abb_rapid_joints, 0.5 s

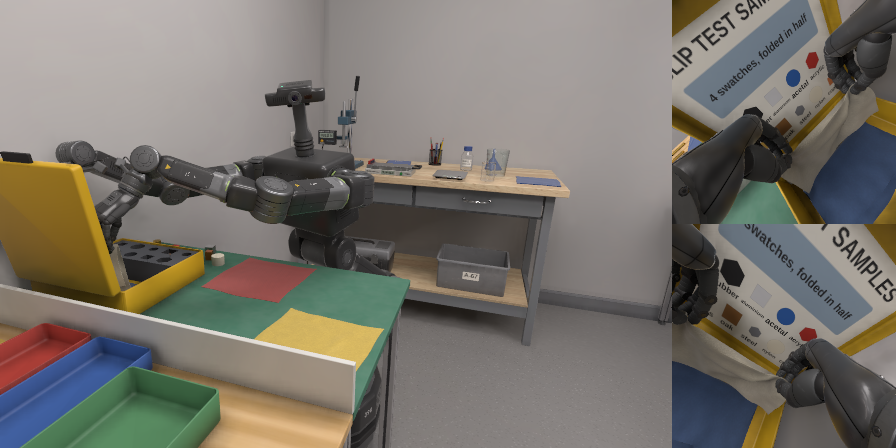R joints 94 13 -28 41 42 -82 -11, 753 -211 957, 1 1 -100, 94 35 1, 0, tips 16 45 122, 20 59 125, 4 58 125, -12 53 121, -28 55 109. L joints 103 -1 -68 52 52 -80 55, 694 -55 958, 1 -14 -99, -100 -5 0, 0, tips 16 -45 122, 21 -58 125, 4 -57 123, -12 -54 122, -27 -56 109. Torso joints 171. Base. Camera 1084 974 1307, -74 -61 -29, -64 77 2
T_ROB_R: MoveAbsJ [94.1,13.4,-28.4,40.5,42.2,-81.7,-11.1], vmax, fine, tool0;
T_ROB_R: g_MoveTo 0.0;
T_ROB_R: Set_thumb [15.9,44.6,121.9];
T_ROB_R: Set_index [20.3,59.1,125.1];
T_ROB_R: Set_middle [3.5,57.7,125.3];
T_ROB_R: Set_ring [-12.3,52.7,121.1];
T_ROB_R: Set_little [-28.0,54.9,109.0];
T_ROB_L: MoveAbsJ [102.5,-1.3,-68.3,51.8,52.3,-79.8,54.9], vmax, fine, tool0;
T_ROB_L: g_MoveTo 0.0;
T_ROB_L: Set_thumb [15.9,-45.5,121.9];
T_ROB_L: Set_index [21.4,-58.0,125.2];
T_ROB_L: Set_middle [3.8,-57.2,123.3];
T_ROB_L: Set_ring [-12.5,-54.2,121.7];
T_ROB_L: Set_little [-27.5,-56.4,108.9];
Set_torso [171.2];
Set_base [0.0,0.0,0.0];

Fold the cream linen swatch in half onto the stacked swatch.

T_ROB_R: Set_thumb [17.3,56.7,116.9];
T_ROB_R: Set_index [20.4,49.1,122.0];
T_ROB_R: Set_middle [4.4,52.8,122.9];
T_ROB_R: Set_ring [-12.3,53.1,121.6];
T_ROB_R: Set_little [-27.9,55.3,109.1];
T_ROB_L: Set_thumb [17.4,-57.1,116.8];
T_ROB_L: Set_index [20.2,-47.4,121.3];
T_ROB_L: Set_middle [4.0,-57.4,123.6];
T_ROB_L: Set_little [-27.0,-57.1,108.9];
